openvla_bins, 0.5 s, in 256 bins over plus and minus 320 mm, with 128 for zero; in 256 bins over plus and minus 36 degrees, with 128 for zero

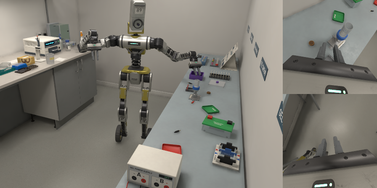R -374 -288 1875, 11 99 -1, -95 10 -30, 24. L 503 -177 2040, 17 91 -38, -97 7 -25, 24. Base. Camera 833, 3 -91 -41

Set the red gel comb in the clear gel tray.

128 128 128 128 128 128 56 116 134 151 126 191 157 67 128 128 128
